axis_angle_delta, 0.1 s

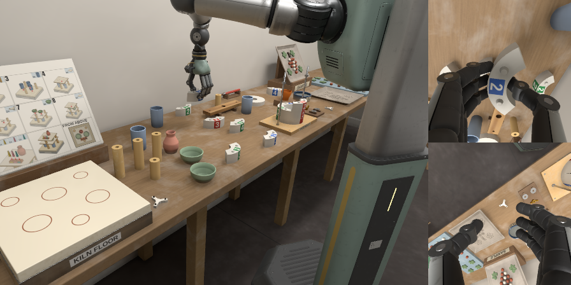R 502 -368 352, 0 0 -100, 0 100 0, 49, tips 0 -35 144, 23 33 146, 0 33 146, -23 33 146. L 498 424 157, -2 0 -100, 78 63 -1, 20, tips 0 17 143, 23 -17 145, 0 -21 147, -23 -17 146. Base. Camera -717 753 536, 85 -29 -44, -30 -95 5

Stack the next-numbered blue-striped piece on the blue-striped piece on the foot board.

right position: 0.0 0.0 0.0; rotation: 0.91 -0.40 0.11 0.1; gripper: 5.0; thumb: 0.0 0.0 0.0; index: 0.0 0.1 0.0; middle: 0.0 0.1 0.0; ring: 0.0 0.1 0.0
left position: 2.0 -4.8 1.3; rotation: 0.00 0.01 1.00 12.0; gripper: 0.6; thumb: 0.0 -2.5 -1.2; index: 0.0 1.2 -0.4; middle: 0.0 2.0 -0.7; ring: 0.0 1.5 -0.5
base: 0.0 0.0 0.0
